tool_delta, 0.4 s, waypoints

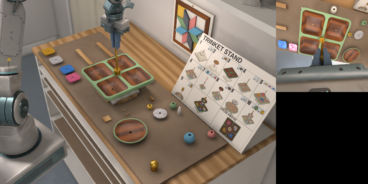R -90 741 1165, 0 100 0, 79 0 -61, 8. Base. Camera 995, 0 65 76, 100 0 0

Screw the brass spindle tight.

R500500501500500503492 B500500500
